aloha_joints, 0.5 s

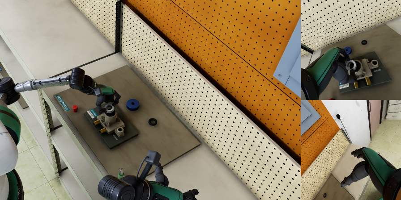R joints 105 47 -53 99 -109 92 -64, 550 -150 434, 44 70 -56, 70 -66 -28, 96, tips 15 -12 123, 21 106 124, 4 106 125, -13 107 122, -28 104 102. L joints -3 64 23 125 54 -83 57, 449 386 106, 11 -24 -96, -85 -52 3, 20, tips 17 -22 107, 17 -70 108, 6 -45 63, -10 -43 56, -22 -42 51. Torso joints 283. Base. Camera 321 -584 1261, 20 64 -74, 98 -20 8
[-0.051, 1.112, 0.398, 2.178, 0.938, -1.455, 0.999, 0.21, 0.017, -0.022, 0.107, 0.017, -0.070, 0.108, 0.006, -0.045, 0.063, -0.010, -0.043, 0.056, -0.022, -0.042, 0.051, 1.828, 0.815, -0.919, 1.732, -1.905, 1.607, -1.110, 1.00, 0.015, -0.012, 0.123, 0.021, 0.106, 0.124, 0.004, 0.106, 0.125, -0.013, 0.107, 0.122, -0.028, 0.104, 0.102, 0.283, 0.000, 0.000, 0.000]

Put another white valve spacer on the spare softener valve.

[-0.021, 1.127, 0.346, 2.180, 0.939, -1.448, 1.036, 0.05, 0.017, -0.028, 0.105, 0.018, -0.063, 0.106, 0.006, -0.045, 0.063, -0.010, -0.042, 0.056, -0.021, -0.042, 0.051, 1.828, 0.815, -0.919, 1.732, -1.905, 1.607, -1.110, 1.00, 0.015, -0.012, 0.123, 0.021, 0.106, 0.124, 0.004, 0.106, 0.125, -0.013, 0.107, 0.122, -0.028, 0.104, 0.102, 0.283, 0.000, 0.000, 0.000]
